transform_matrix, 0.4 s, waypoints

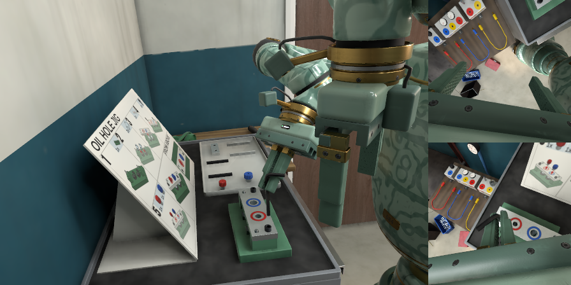R 466 83 1101, 52 40 -75, 62 -79 1, 5. L 418 272 1204, 1 0 -100, -71 -70 0, 110. Base. Camera 577 545 1388, -4 -92 -39, -99 8 -9
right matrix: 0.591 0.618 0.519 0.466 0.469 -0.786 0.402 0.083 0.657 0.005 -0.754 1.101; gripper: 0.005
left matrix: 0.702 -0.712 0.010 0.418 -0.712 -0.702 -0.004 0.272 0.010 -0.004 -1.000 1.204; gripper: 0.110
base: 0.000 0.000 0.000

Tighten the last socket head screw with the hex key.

right matrix: 0.579 0.624 0.525 0.471 0.462 -0.781 0.420 0.101 0.672 0.000 -0.741 1.097; gripper: 0.000
left matrix: 0.702 -0.712 0.010 0.418 -0.712 -0.702 -0.004 0.272 0.009 -0.004 -1.000 1.204
